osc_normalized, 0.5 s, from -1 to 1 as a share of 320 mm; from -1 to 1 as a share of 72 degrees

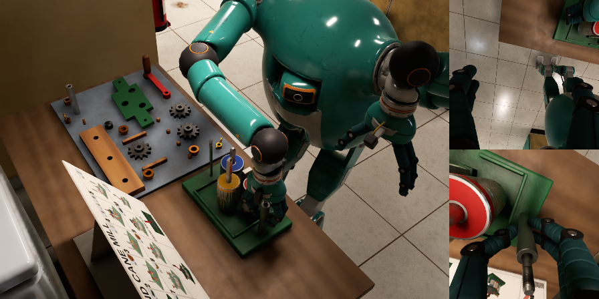R 443 177 89, -2 3 -100, -28 96 3, 12, tips 0 -16 145, 12 12 147, -12 13 146. L 323 332 305, 0 0 -100, 0 -100 0, 126, tips 0 75 145, 12 -74 147, -12 -74 147. Base. Camera 926 521 928, -49 -48 -73, -72 70 2

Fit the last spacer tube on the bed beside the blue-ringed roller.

[-0.001, -0.010, 0.253, 0.001, -0.001, -0.014, 0.53, 0.000, -0.021, 0.001, 0.000, 0.029, 0.000, 0.000, 0.028, 0.000, 0.000, 0.000, 0.000, 0.000, 0.000, 0.000, -1.00, 0.000, 0.000, 0.000, 0.000, 0.000, 0.000, 0.000, 0.000, 0.000, 0.000, 0.000, 0.000]
